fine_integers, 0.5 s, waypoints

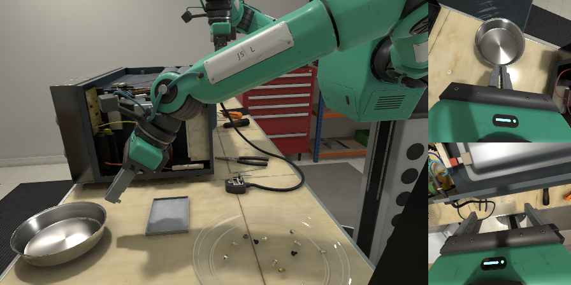R 560 98 260, 0 0 -100, 0 -100 0, 110. L 799 482 86, 61 9 -78, 17 -99 1, 5. Camera 645 926 336, -6 -94 -35, -100 8 -4
55968,9765,25975,31399,-2,-24,11000,79881,48161,8624,-29151,-2490,-10162,499

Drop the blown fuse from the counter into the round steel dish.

55955,9788,25976,31409,-1,-16,11000,83699,49103,5224,-28658,-3217,-11149,39
